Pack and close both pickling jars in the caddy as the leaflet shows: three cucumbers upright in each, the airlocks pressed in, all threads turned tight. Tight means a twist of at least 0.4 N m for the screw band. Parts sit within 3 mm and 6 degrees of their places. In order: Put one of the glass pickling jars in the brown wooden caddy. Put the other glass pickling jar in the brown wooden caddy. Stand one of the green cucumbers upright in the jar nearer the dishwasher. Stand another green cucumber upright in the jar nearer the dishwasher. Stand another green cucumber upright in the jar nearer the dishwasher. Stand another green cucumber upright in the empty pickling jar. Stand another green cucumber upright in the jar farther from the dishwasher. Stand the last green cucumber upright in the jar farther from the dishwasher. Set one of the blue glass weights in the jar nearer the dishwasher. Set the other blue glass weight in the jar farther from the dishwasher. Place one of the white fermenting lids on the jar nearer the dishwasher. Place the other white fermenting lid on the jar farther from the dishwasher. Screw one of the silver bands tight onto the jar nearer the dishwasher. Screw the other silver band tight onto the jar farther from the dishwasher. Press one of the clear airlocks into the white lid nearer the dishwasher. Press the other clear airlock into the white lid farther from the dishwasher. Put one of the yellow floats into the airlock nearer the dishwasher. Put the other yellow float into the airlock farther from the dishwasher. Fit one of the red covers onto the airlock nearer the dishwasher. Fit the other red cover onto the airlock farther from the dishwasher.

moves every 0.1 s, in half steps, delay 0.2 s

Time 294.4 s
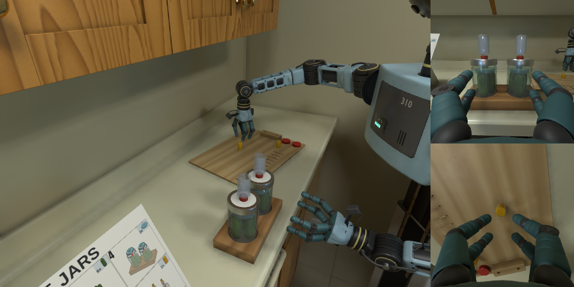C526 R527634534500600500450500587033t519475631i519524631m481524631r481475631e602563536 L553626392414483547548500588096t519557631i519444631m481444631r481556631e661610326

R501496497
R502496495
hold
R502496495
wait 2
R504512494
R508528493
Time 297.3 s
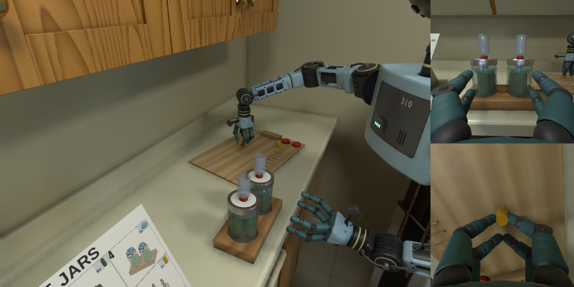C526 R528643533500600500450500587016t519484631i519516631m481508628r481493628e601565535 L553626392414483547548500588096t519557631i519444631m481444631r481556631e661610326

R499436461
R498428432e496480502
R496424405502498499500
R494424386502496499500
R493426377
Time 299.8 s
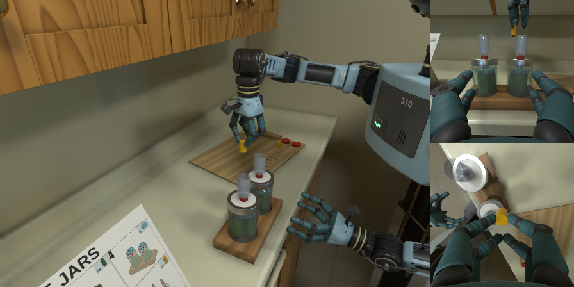C526 R520583418501600501437500578015t519484631i519516631m481508628r481493628e558547481 L553626392414483547548500588096t519557631i519444631m481444631r481556631e661610326

R496506389
R498526425
R499538460i500489496
R499532487
R499518498
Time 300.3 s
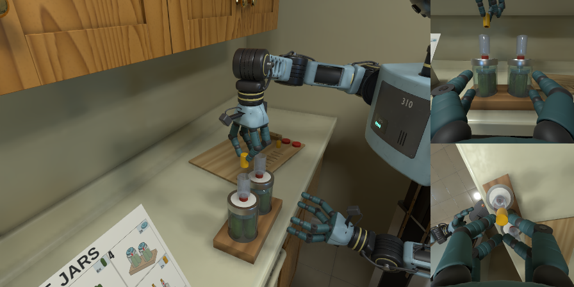C526 R519585398501600501436500577015t519484631i519516631m481508628r481493628e558546461 L553626391414482547548500588096t519557631i519444631m481444631r481556631e661610326

R501506502
R503502501
hold
hold
hold
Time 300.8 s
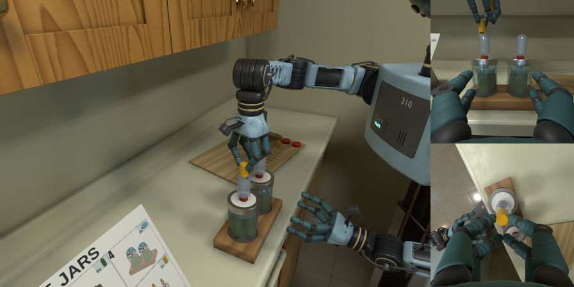C526 R519587397500600500436500577015t519484631i519515631m481508628r481493628e558547461 L553626392414483547548500588096t519557631i519444631m481444631r481556631e661610326

hold
hold
hold
hold
R502500506
R503500507
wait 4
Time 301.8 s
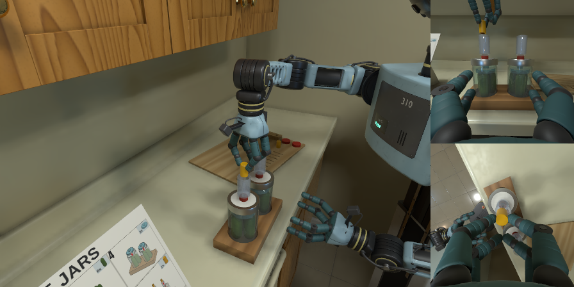C526 R519588398500600500436500577015t519484631i519515631m481508628r481493628e557547462 L553626392414483547548500588096t519557631i519444631m481444631r481556631e661610326

R504510505500500504500
R505520507499500507500
R506528508
R505528507
R502522504
R503516501
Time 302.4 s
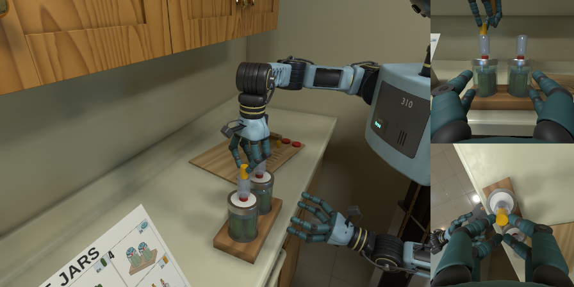C526 R519591399497600500436498577015t519484631i519515631m481508628r481493628e557549465 L553626392414483547548500588096t519557631i519444631m481444631r481556631e661610326

hold
hold
hold
hold
Rt500503499i500494498
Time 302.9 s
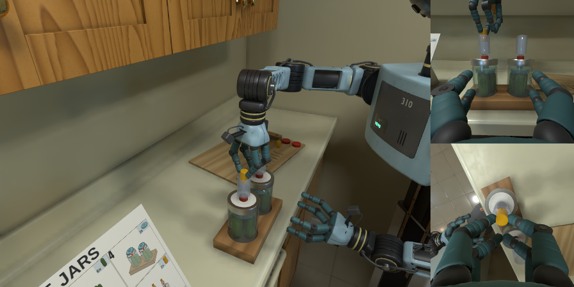C526 R519594399497600500436498577016t519483631i519516631m481508628r481493628e557550465 L553626392414483547548500588096t519557631i519444631m481444631r481556631e661610326

Rt500499500i500499500m500499500r500499500
Rt500498500i500502500m500502500r500498500
Rt500496500i500504500m500505500r500496500
Rt500496500i500505500m500506500r500495500
Ri500503500m500506501r500493501
Rt500499500i500502500m500507502r500492502
Ri500501500m500507502r500492502
Rr500494502
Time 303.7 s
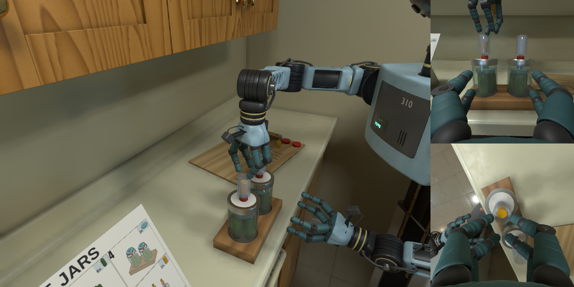C526 R519594399497600500436498577026t519478631i519520631m481514629r481487629e557550465 L553626392414483547548500588096t519557631i519444631m481444631r481556631e661610326

Rm500504501r500496501
Rr500497501
hold
hold
R503482501
R503468501t500494500i500506500m500507500r500493500
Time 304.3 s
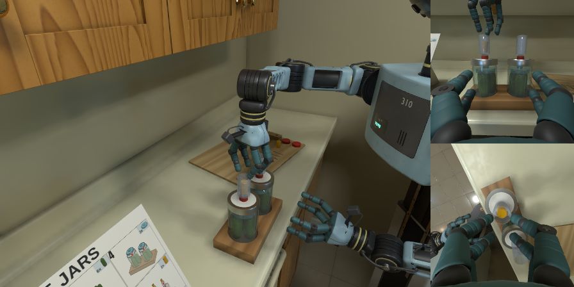C526 R519594399497600500436498577027t519478631i519521631m481521631r481479631e557550465 L553626392414483547548500588096t519557631i519444631m481444631r481556631e661610326

R506464500503500503500t500482500i500518500m500519500r500482500
R509472496504500505500t500482500i500518500m500518500r500482500
R514484492507500506500m500513500
R515490489509500505500
R516496487509500507500i500503500
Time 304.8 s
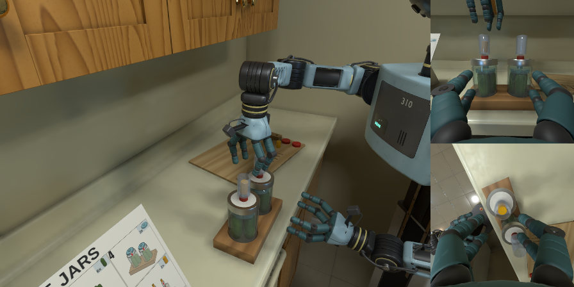C526 R520588398495600502436496576061t519461631i519538631m481538631r481462631e557547464 L553626392414483547548500588096t519557631i519444631m481444631r481556631e661610326

R518498486509500507500
R518502486509500507500
R518504486509500507500
R516506487509500507500
R517506489509500507500
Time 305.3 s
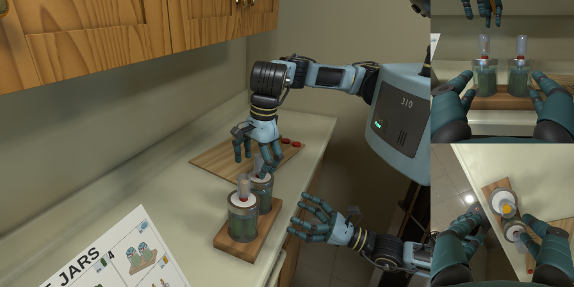C526 R523588395490599509436487576065t519459631i519540631m481540631r481460631e558546460 L553626392414483547548500588096t519557631i519444631m481444631r481556631e661610326

R517508489509500507500
R516510491509500505500
R512514493509500505500
R510516494
R507520497505500502500
